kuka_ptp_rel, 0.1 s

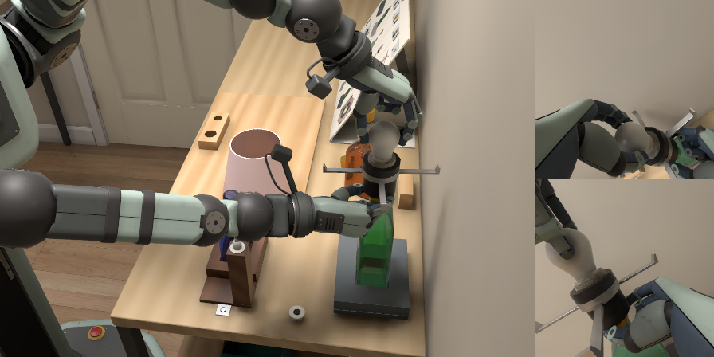R joints 90 -17 47 46 -7 24 30, 661 243 987, 25 95 -21, 97 -26 -1, 15, tips 13 20 104, 14 58 105, 6 38 52, -9 37 46. L joints 139 -5 -4 73 12 -32 20, 661 247 1091, 0 0 -100, -89 -45 0, 36, tips 13 -15 104, 20 -64 105, 5 -64 105, -8 -34 51. Torso joints 725. Base. Camera 829 -372 1545, -38 67 -64, 89 46 -5

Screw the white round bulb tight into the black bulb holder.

R: PTP_REL {A1 0.03, A2 0.02, A3 0.01, A4 0.07, A5 0.00, A6 0.04, A7 -0.01}
R: GRIP(0.3)
R: SET_thumb({thumb_x 0.1, thumb_y -1.2, thumb_z 0.5})
R: SET_index({index_x -0.2, index_y 1.5, index_z 0.7})
L: PTP_REL {A1 -0.14, A2 3.77, A3 -0.58, A4 -0.68, A5 -7.64, A6 0.06, A7 -9.15}
L: GRIP(21.3)
L: SET_ring({ring_x 0.0, ring_y 0.0, ring_z -1.3})
